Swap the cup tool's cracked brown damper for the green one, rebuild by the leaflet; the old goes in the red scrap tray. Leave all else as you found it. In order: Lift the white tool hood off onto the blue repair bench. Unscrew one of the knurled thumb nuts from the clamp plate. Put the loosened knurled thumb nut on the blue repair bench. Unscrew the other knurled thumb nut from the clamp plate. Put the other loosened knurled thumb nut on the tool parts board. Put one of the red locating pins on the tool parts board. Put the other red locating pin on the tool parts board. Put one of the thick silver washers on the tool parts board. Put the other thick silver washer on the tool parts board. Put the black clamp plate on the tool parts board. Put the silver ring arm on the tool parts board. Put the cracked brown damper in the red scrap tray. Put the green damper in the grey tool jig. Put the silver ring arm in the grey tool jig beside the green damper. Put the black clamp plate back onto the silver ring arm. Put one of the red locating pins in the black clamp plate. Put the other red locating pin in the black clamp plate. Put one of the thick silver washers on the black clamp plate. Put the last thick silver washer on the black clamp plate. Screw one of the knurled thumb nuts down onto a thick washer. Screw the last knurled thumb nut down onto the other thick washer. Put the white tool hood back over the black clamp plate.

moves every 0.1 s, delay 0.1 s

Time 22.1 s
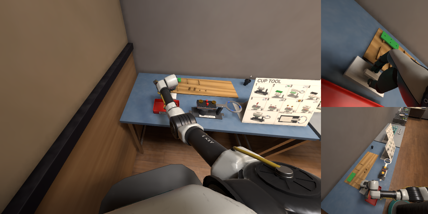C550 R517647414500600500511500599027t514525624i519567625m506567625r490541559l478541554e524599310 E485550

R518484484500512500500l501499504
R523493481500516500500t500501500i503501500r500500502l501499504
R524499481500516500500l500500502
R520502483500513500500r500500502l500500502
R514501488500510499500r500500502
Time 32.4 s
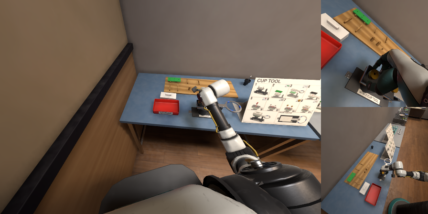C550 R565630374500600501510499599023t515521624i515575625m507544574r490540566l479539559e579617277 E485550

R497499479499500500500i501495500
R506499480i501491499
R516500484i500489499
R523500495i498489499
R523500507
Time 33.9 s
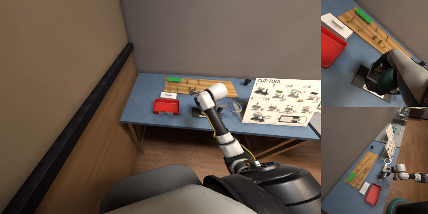C550 R563630367499600501510500600024t515521624i517576626m507544574r490540566l479539559e584616273 E485550

R524499495i499492499
R521499508i498499500
R512500518i498504501
R498499521i498506501
R486499516i499507501
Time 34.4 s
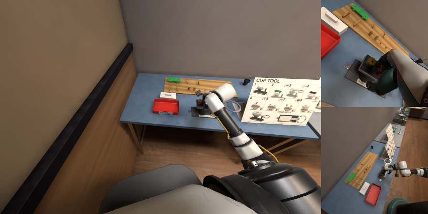C550 R570630371500600500510500599019t515521624i515565624m507544574r490540566l479539559e588611276 E485550

R480499509i499508501
R477498501
R481498492
R487498485i501495500
R497499480i502493500
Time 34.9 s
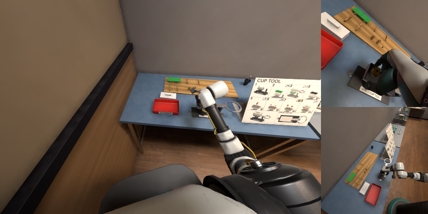C550 R563630371500600500511500599026t515521624i513579626m507544574r490540566l479539559e579617276 E485550

R507499479i501491499
R516499484i500489499
R523499495i499489499
R523499507i498497500
R513500518i498503500
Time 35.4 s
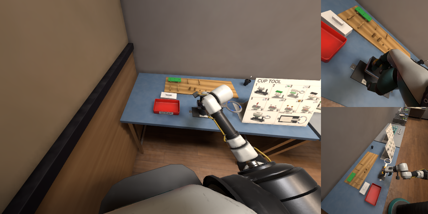C550 R568630367500600500510500600018t515521624i517564624m507544574r490540566l479539559e593610272 E485550

R499500521i498506501
R486499517i498507501
R480499509i499508501
R476499500i499505500
R480499492
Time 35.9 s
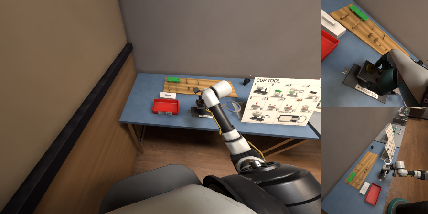C550 R566630373500600500511500599024t515521624i513577626m507544574r490540566l479539559e580616278 E485550

R487498485i501495500
R498498480i502493499
R508499479i502492499
R517499485i500490499
R523499495i499491499
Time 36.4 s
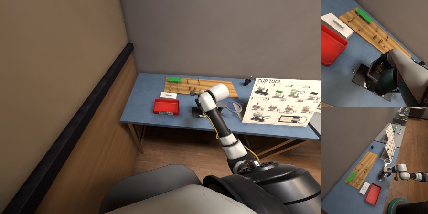C550 R564630367499600500509500600023t515521624i518574625m507544574r490540566l479539559e588614272 E485550

R522499507i498499500
R513500517i497505501
R500500524i497507501
R488499525i498509501
R484497521i499507501
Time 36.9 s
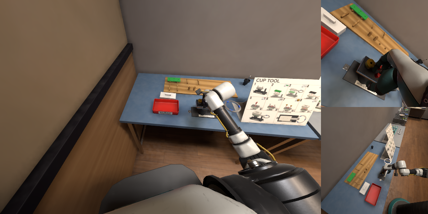C550 R569630373500600500511500599020t515521624i515568625m507544574r490540566l479539559e585613278 E485550

R488497511i499505501
Ri500501500
R500498498i501499500
hold
hold
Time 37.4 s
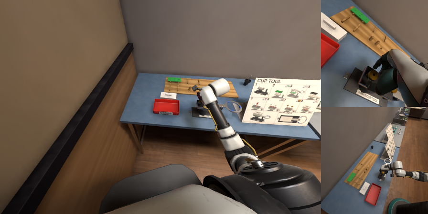C550 R567630376500600500510500599023t515521624i515573625m507544574r490540566l479539559e581615281 E485550

hold
hold
R498499500
hold
hold
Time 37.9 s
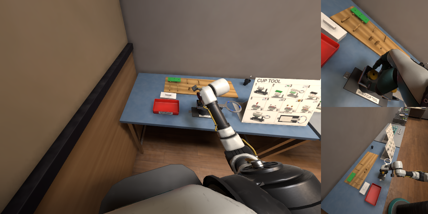C550 R567630376500600500510500599023t515521624i515573626m507544574r490540566l479539559e580615281 E485550

hold
R492499491
R486499483
R486499479
R492499479
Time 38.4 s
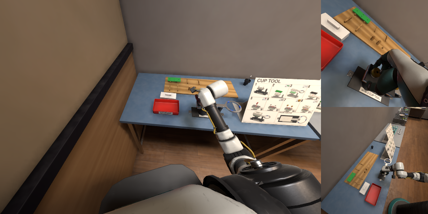C550 R563630372500600500510500599025t515521624i515578626m507544574r490540566l479539559e579617277 E485550

R502499479i501493499
R513499481i500491499
R524499489i499491498
R530499499i498495499
R522499515i498501500
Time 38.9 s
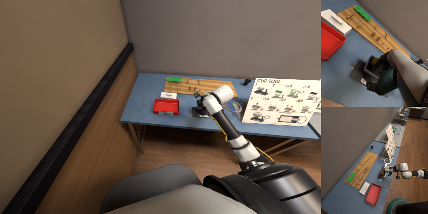C550 R570630366500600500510500600020t515521624i516568624m507544574r490540566l479539559e595609271 E485550

R507499526500501500500i499503501
R489497528i500504501
R479496522500504499500
R482496512500521499500
R492498503500540499500
